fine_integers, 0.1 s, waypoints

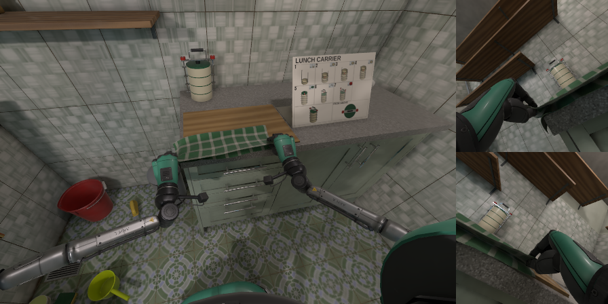R 566 -292 941, 86 1 -50, 50 0 86, 0, tips 13 40 125, 17 51 125, 6 45 63, -10 43 56, -22 42 51. L 553 82 938, 88 -2 -47, -47 -2 -88, 0, tips 11 -40 125, 17 -50 125, 6 -45 63, -10 -43 56, -22 -42 51. Base. Head -12 42. Camera 104 -17 1382, 69 -15 -71, -21 -98 1
56619,-29217,94064,15827,15944,9263,0,1331,4040,12501,1666,5085,12544,635,4457,6294,-1040,4265,5591,-2198,4169,5076,55253,8161,93782,-15687,15601,-9723,0,1067,-3951,12481,1674,-5043,12534,632,-4494,6259,-1010,-4306,5579,-2197,-4198,5081,0,0,0,-2085,7336

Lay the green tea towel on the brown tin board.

56780,-29251,94329,15892,15995,9226,0,1631,5840,11801,1916,3535,11844,635,4458,6390,-1014,4230,5606,-2125,4073,5139,55316,8147,94049,-15689,15599,-9722,0,1663,-5786,11855,2027,-3280,11775,633,-4445,6404,-1016,-4269,5674,-2134,-4130,5121,2,-22,0,-2065,7310
